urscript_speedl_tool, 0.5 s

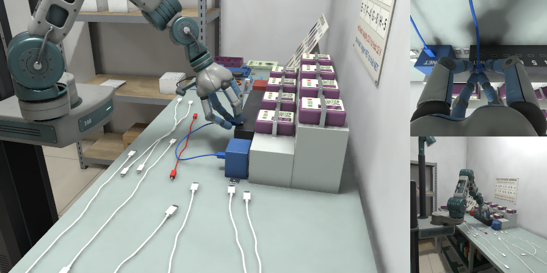R 78 378 899, 51 85 -12, 75 -37 54, 17, tips 0 -28 158, 30 0 158, 0 8 157, -11 0 158. Base. Camera 1276, 0 44 90, 100 1 0

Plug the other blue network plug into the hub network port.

speedl(in_tool([0.001, -0.001, 0.002, -0.08, -0.08, 0.00]), a=5)
rq_move(252)
set_thumb([0.000, 0.000, 0.000])
set_index([0.000, 0.000, 0.000])
set_middle([0.000, 0.000, 0.000])
set_ring([0.000, 0.000, 0.000])
set_base([0.000, 0.000, 0.000])
